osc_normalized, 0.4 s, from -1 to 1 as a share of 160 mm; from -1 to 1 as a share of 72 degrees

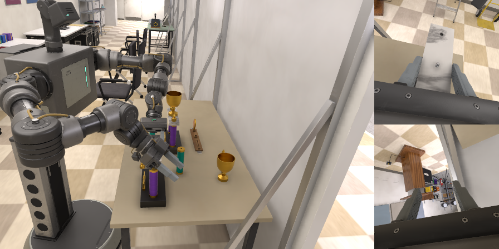R 638 -335 264, 82 -10 -57, 13 99 0, 60. L 511 -140 227, 19 -76 -62, -97 -25 0, 56. Base. Camera 720 -1021 786, -8 89 -45, 99 12 7

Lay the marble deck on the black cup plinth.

[0.000, 0.000, 0.000, 0.000, 0.000, 0.000, -0.08, 0.002, 0.004, -0.031, 0.000, 0.000, 0.000, 0.17, 0.000, 0.000, 0.000]
